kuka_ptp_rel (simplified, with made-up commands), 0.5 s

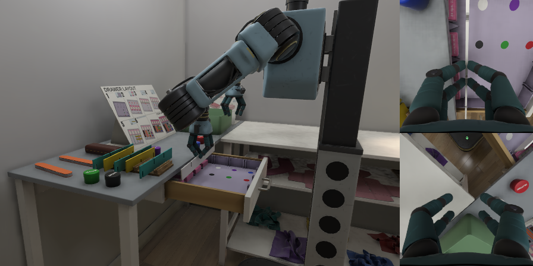R joints 61 88 -70 133 83 -84 -3, 342 -313 220, 0 0 -100, 66 75 0, 46, tips 19 -31 131, 19 32 131, -19 31 131, -19 -31 131. L joints 46 27 -77 111 51 -93 82, 350 36 99, 1 -3 -100, -100 -8 0, 0, tips 19 7 129, 19 -6 130, -19 -6 130, -19 7 130. Torso joints 699. Base. Camera -50 875 384, 42 -88 -21, -90 -44 2

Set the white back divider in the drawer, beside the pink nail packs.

L: PTP_REL {A1 -0.30, A2 -0.10, A3 -0.10, A4 -0.59, A5 -0.33, A6 0.38, A7 0.19}
L: SET_thumb({thumb_x 0.0, thumb_y 0.9, thumb_z 1.0})
